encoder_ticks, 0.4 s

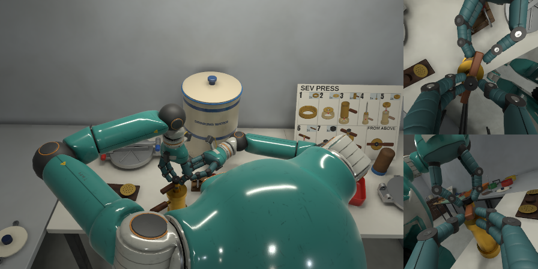R joints 37 46 -40 97 140 -60 19, 368 -28 144, -22 97 -4, 92 19 -35, 17, tips 0 -18 145, 12 16 147, -12 17 147. L joints 92 40 -68 116 -91 93 -59, 356 28 172, 0 -1 -100, -90 -43 0, 20, tips 0 21 146, 12 -16 147, -12 -16 147. Torso joints 470. Base. Camera -262 311 906, 66 -40 -64, -51 -86 1
2468,2573,1597,3154,3638,1364,2263,17,0,-18,145,12,16,147,-12,17,147,3095,2508,1273,3373,1012,3105,1371,20,0,21,146,12,-16,147,-12,-16,147,470,0,0,2048

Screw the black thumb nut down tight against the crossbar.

2469,2573,1597,3154,3638,1364,2263,17,0,-18,145,12,17,147,-12,16,147,3095,2508,1273,3373,1012,3104,1336,0,0,-14,128,12,7,136,-12,8,135,470,0,0,2048
